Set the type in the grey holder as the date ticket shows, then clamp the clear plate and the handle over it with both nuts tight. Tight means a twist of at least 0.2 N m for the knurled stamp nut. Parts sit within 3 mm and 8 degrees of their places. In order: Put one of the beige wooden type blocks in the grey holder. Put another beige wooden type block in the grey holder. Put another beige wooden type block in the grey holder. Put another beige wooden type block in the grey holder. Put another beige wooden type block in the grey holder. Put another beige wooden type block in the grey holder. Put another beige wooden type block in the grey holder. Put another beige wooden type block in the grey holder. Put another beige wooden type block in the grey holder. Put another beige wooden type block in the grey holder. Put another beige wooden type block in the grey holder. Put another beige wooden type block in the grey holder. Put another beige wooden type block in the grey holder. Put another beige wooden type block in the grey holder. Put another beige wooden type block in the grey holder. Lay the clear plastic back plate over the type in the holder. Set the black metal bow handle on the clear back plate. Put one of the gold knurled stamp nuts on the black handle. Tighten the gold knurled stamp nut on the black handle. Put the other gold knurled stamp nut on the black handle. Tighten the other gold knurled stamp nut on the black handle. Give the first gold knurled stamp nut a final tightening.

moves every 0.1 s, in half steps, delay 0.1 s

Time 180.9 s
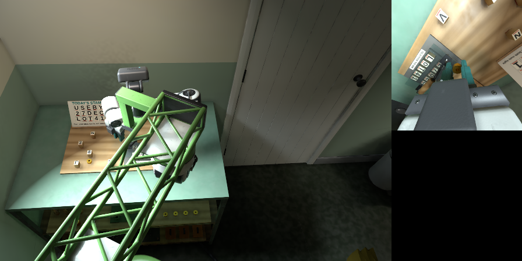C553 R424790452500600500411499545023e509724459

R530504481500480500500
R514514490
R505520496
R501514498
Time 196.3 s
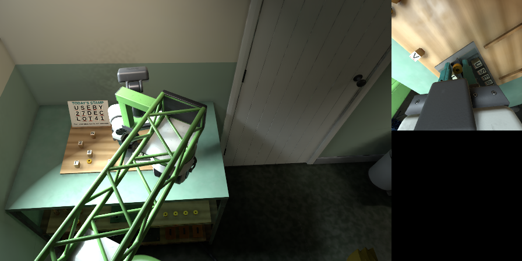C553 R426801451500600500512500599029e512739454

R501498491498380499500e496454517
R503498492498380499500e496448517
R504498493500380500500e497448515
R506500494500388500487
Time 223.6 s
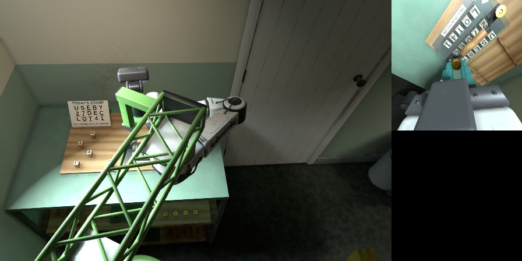C553 R472784454500600499411500545022e556715437

R541544511501480498500
R518542505
R506532502
R500518500
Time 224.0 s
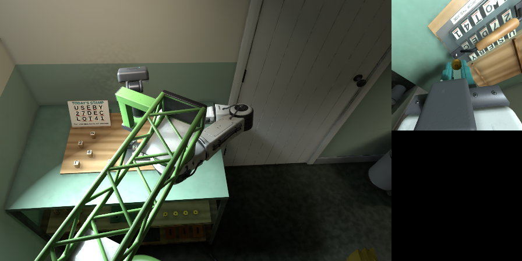C553 R478792456500600500407501537022e559720433

hold
hold
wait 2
R501506498
R501512498500498500500
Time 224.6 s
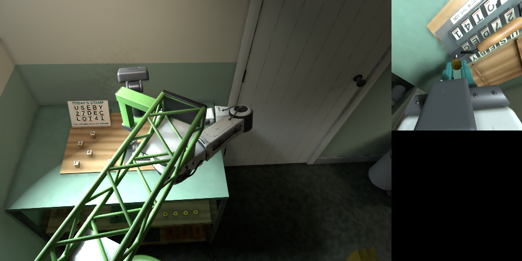C553 R478793456500600500407500537022e559721432

R501516498e501506498
R500514500e500504500
Re500504500
hold
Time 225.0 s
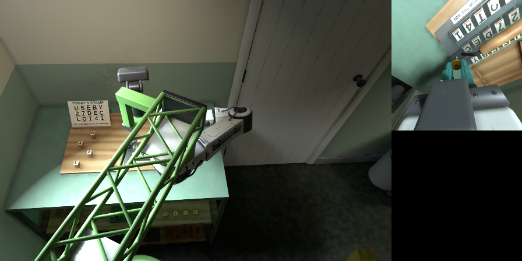C553 R478796456500600500407500536022e559722432

hold
hold
R501504498
R501508498
R498512499501502503500
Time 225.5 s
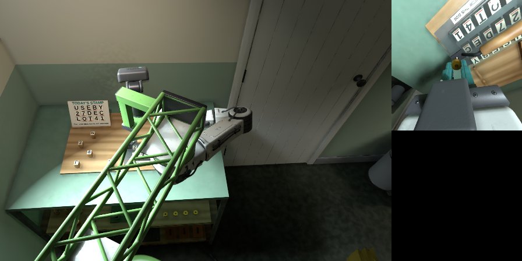C553 R478797455500600500407500536022e559722432

R498516499
R500518500500500500500
R500516500
R500508500
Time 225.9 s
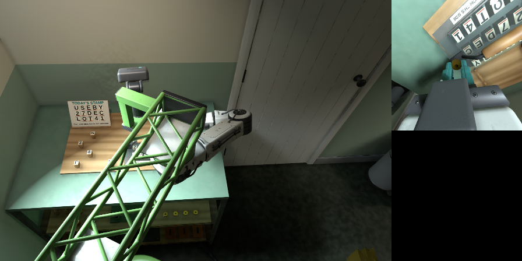C553 R478800455500600500407500537022e559725432

hold
hold
R502502497500550500500
R503500495500600500500
R503502495500620500500e505552475
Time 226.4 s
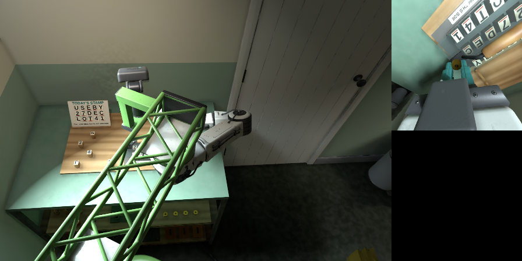C553 R478801455500600500419500558022e559730429

R502502494500620500500
R502502494500622500500
R500502493500622500500
R500502493499622502500
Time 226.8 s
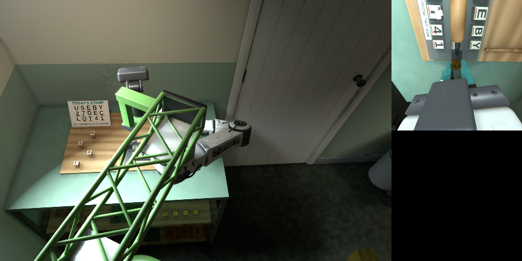C553 R479801454500600500494500600022e559742424

R498502492499622502500
R497502493500622500500e482562473
R497502493498614499510
R498502496499574502507
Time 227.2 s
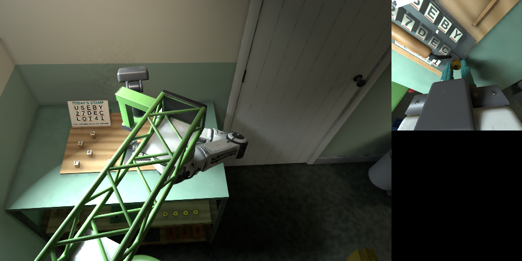C553 R478801453500600500573500568022e555755418

hold
R499502497
R500500500498492499500
R502498501500452500500
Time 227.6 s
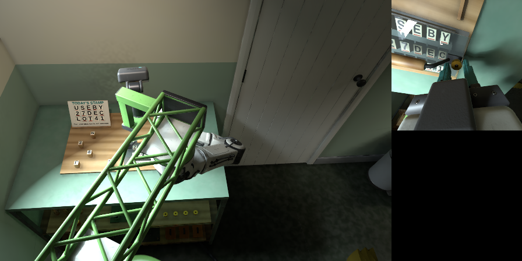C553 R478801453499600500586501551032e555757417

R503496502500406500500
R505496503500384500500
R504498505500380500500e519430530
R503498507500380500500
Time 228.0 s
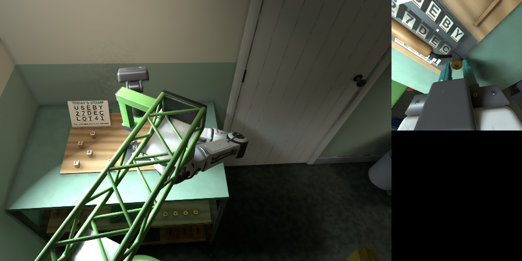C553 R479801454500600500535500594029e559745422

R501498506500378500500
R498498506502378501500
R498498506502380501500
R496498507500380500500
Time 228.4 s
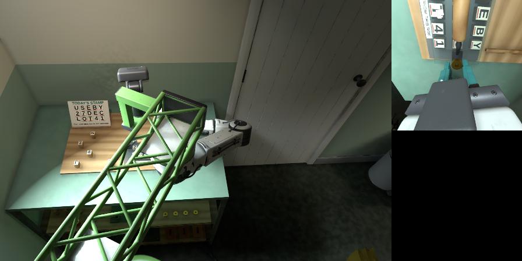C553 R479801455500600500449500586029e560732428

R494498506500388500487
R496498502500430500500e496464517
R500500500500484500500
R504500498500546500500
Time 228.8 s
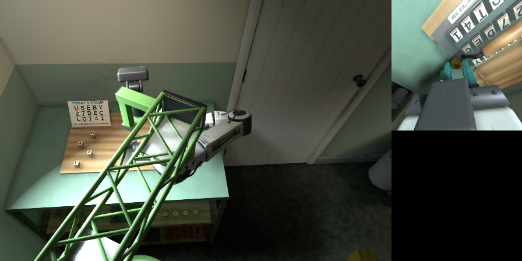C553 R478801456500600500408500538027e559725432

R505500496500594500500
R506500494500616500500
R504500493500620500492
R503500492500622500500e502554472
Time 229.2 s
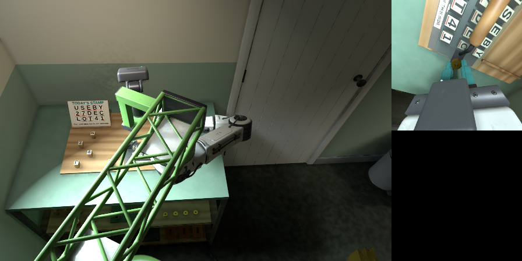C553 R479801455500600500452500588023e560736426

R501500491500620500500
R500500490500620500500
R498500492500620500500
R496500492499620502500
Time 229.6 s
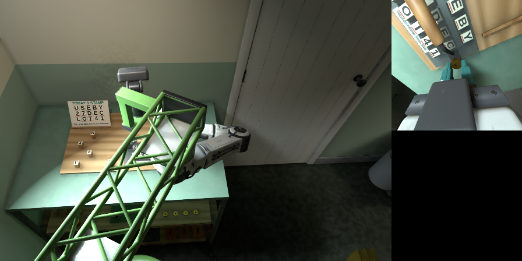C553 R479801453500600501538499592023e558749420

R496500492499612502510e481556475
R496500495499570502507e490524491
R499498497499518502500e504484508
R501498498499464502500e517450521
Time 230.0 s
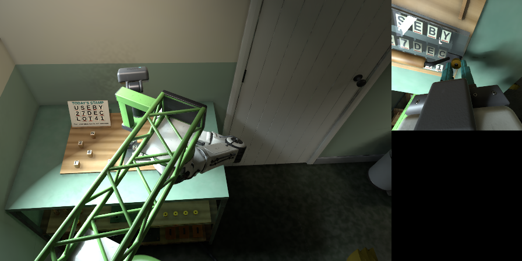C553 R478801453500600500586500551022e556754418

R503498502500426500500
R504500505500404500500
R503500507500392500500
R503498507500386500500e511436527
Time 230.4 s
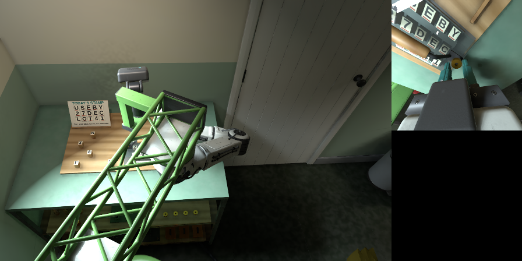C553 R479801453500600500546500589029e560742423

R500498507500386500500e504452522
R500500507500388500500
R498500506500386500500
R496498507500382500500
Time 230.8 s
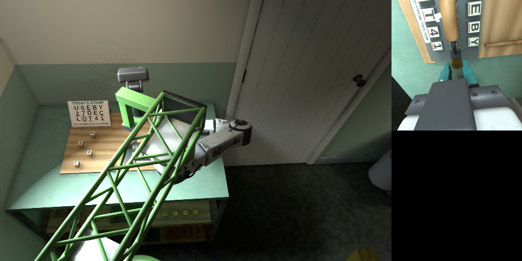C553 R479801455500600500464500593029e560732428

R494498506500380500500
R495500504500394500486
R498500503500440500500
R500498500502498501500
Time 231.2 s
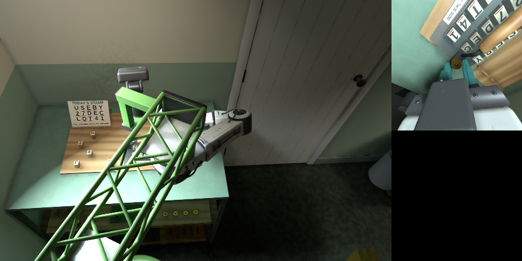C553 R478801456500600500408500540029e559723433

R502498497502558501500
R506500494500600500500
R506500494500618500500e508550474
R504500493500620500500e502552475
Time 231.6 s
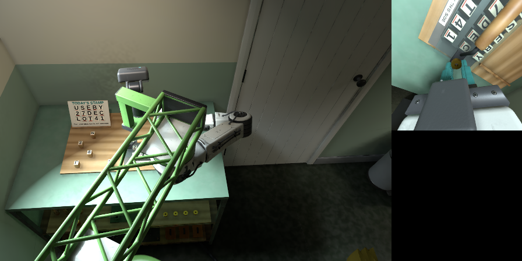C553 R479801455500600500437500578024e560731428

R503500492500620500491e501554474
R501500491499620502500
R500500490499620502500
R500500490498620499500
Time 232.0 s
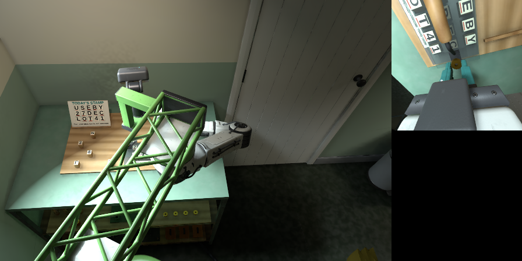C553 R479801454499600500510500599024e560740424

R497500491497620501500
R496500492497606501510e483550479
R497500493497560501505e494516494
hold
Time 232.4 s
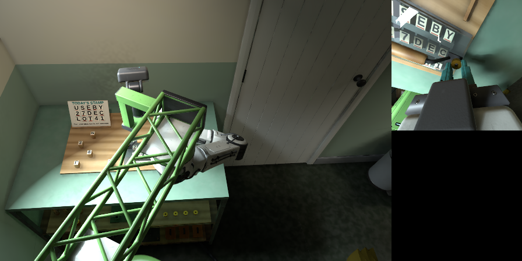C553 R478801453500600500585500553024e556753418

R501500496500500500500e504488505
hold
hold
hold
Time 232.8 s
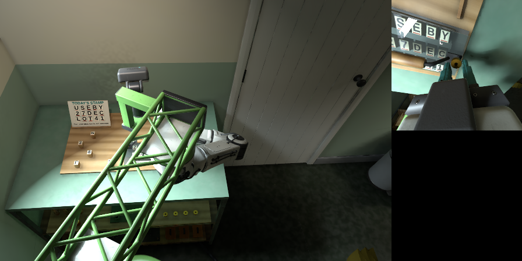C553 R478801452500600500586500551029e557752419

hold
hold
R503498502500450500500
R504498505500400500500
R504500508500382500500
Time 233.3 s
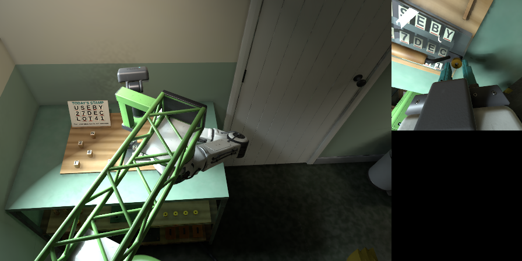C553 R479801453500600500562500578029e559746421

R503500507500382500500
R503498507500380500500
R500498507500380500500e504434529
R499500509500380500500
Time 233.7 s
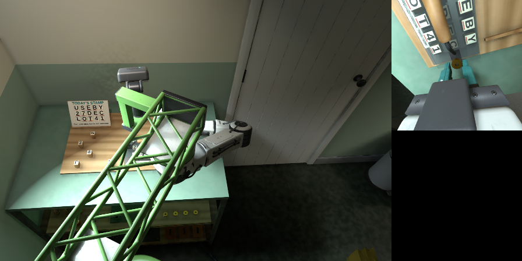C553 R479801454500600500479500598029e560733427

R497500508500380500500
R494498506500380500500
R492498504502388501487
R496498502502430501500
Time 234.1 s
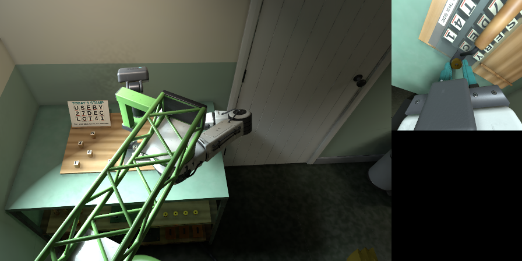C553 R478801456500600500412500548029e559722433

R500500500500484500500
R502500497500548500500e506514492
R505500496500594500500
R506498494500616500500
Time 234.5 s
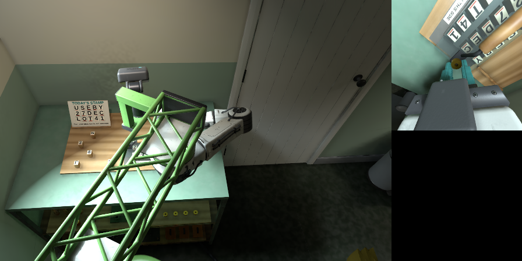C553 R479801455500600500426500567024e559725431

R504498493500620500500
R503498492500620500500
R501498491499620502500
R500498490499620502500e496556473
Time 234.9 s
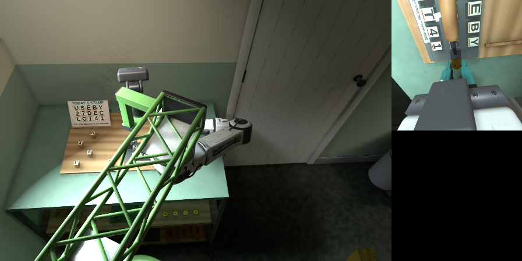C553 R479801454500600500495500600024e560734427

R498498492499620502500e492552476
R497498491497620501500
R496498492500612500510
R496498495500570500505e491528489
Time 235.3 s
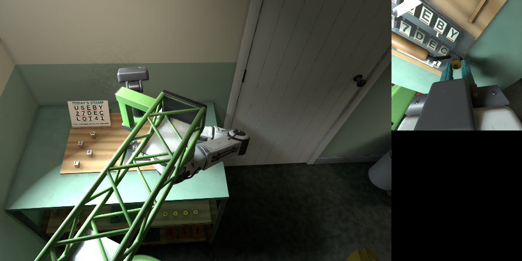C553 R478801453500600501580500560024e558750420

R499498497499516502500e502490504
R503498499497452501500
R503500502498404499500
R503500507500384500500
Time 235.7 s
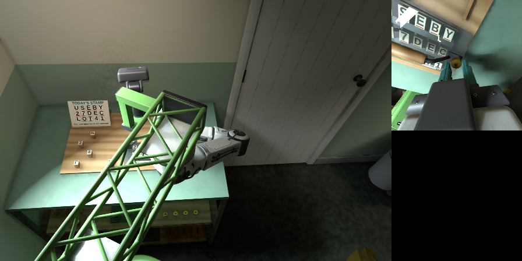C553 R479801453500600500563500578029e559744422

R503500507500380500500e511434527
R502500508500380500500
R502498508500380500500
R498498506500380500500
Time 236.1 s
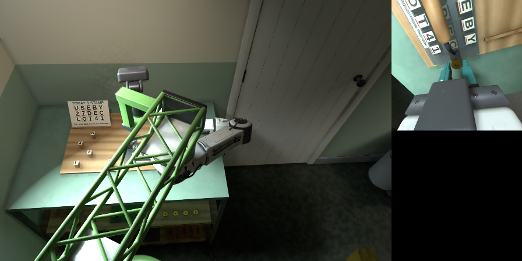C553 R479801454500600500479500598029e560731428

R496498507500380500500
R494500506500380500500e488442528
R494498506499388502487
R496498502499430502500
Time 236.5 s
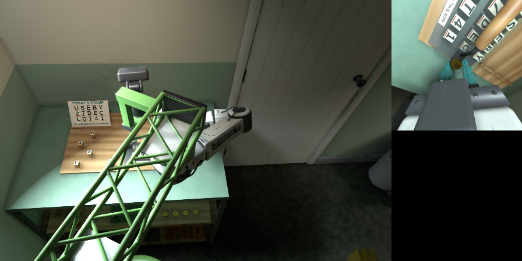C553 R478801456500600500412500547029e558719434

R500500500500484500500
R504500498500548500500
R505498496500596500500
R506500494500616500500
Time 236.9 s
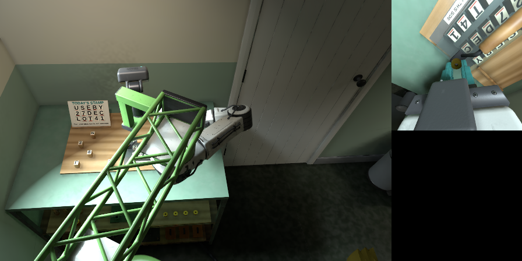C553 R479801455500600499427500568023e559723432

R504500493500618500500e508554474
R503500492500620500493e505552475
R501500491500620500500e502554475
R500500490500620500500
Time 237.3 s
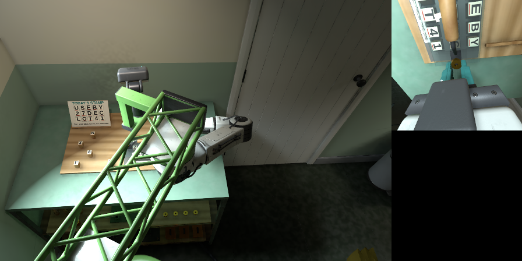C553 R479801454500600500495500600022e560731428

R498500492500620500504
R497500491500620500500
R496500492499612502510
R496500495499570502507
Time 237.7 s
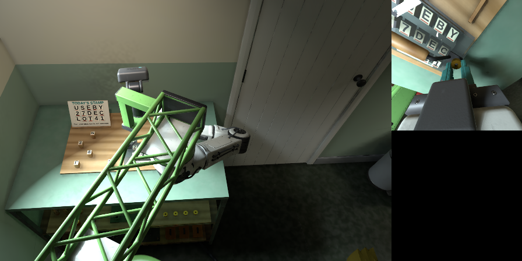C553 R478801452500600500580500560028e558748420

R498498499500516500500e498502499
R502500501500452500500
R505500503500404500500
R506498506500384500500
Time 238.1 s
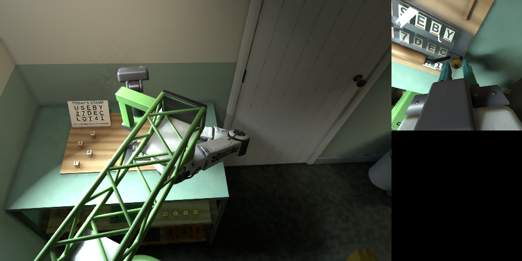C553 R479801453499600500563500578029e559744422

R503498507500380500500
R500500507500380500500e503434531
R499500509500380500500
R499498509500380500500
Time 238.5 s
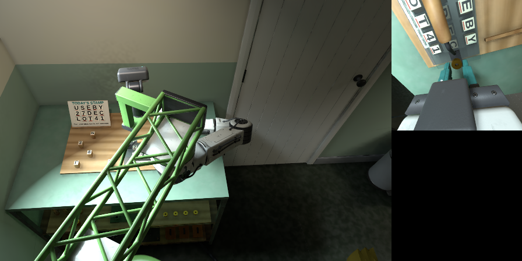C553 R479801454500600500479500598029e560730428

R496498507500380500500
R495498504500380500500
R494498506502388501487e489446524
R496500502502430501500e493466514
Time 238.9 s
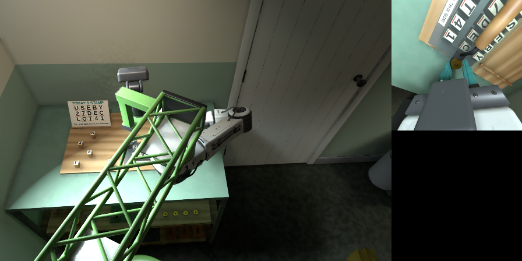C553 R478801456500600500412500547029e558719434

hold
hold
R500498500
hold
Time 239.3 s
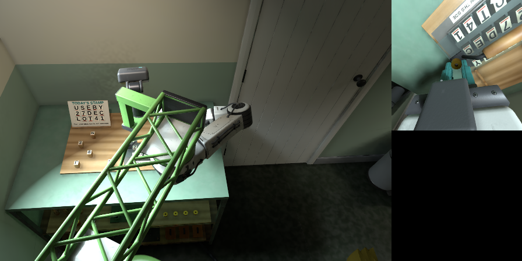C553 R478801456500600500407500538024e558718434

hold
R500498500500502500490
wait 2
R503498499500548500500
R505498496500598500500
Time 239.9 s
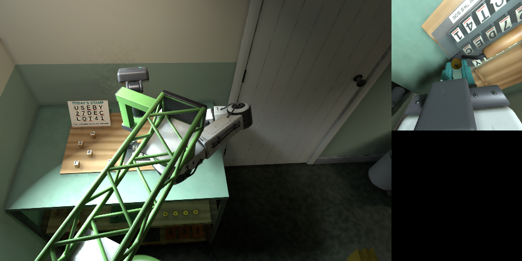C553 R478801456500600500413500550024e558720433

R506498494500618500500
R504498493499620502500
R503500492499620502500e506552473
R501498491500620500500
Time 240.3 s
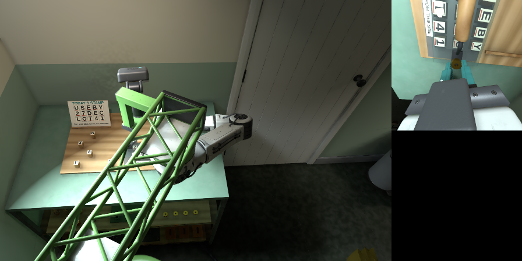C553 R479801455499600500473500596024e560729429

R500498490500620500500
R498500492499620502500
R496500492499620502500
R496498492498612499510e487554479
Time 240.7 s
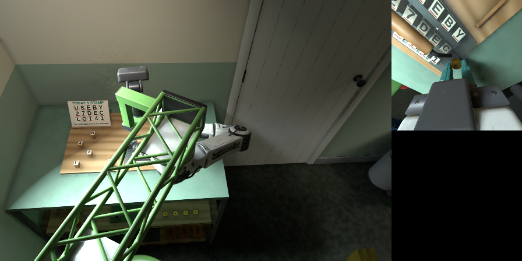C553 R479801453500600501557500582024e560742423

R496498495497570501505
R499498497499516502500
R503498499500452500500
R505500503500404500500
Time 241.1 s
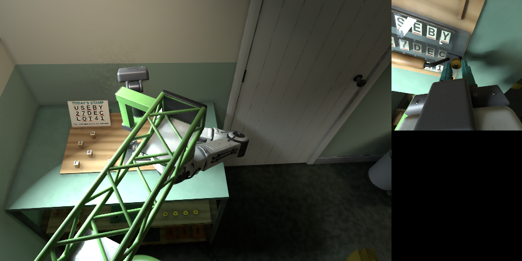C553 R479801452500600500577500563029e559747421

R504500505500384500500
R503500507500380500500e510434528
R500498507500380500500
R500498507500380500500
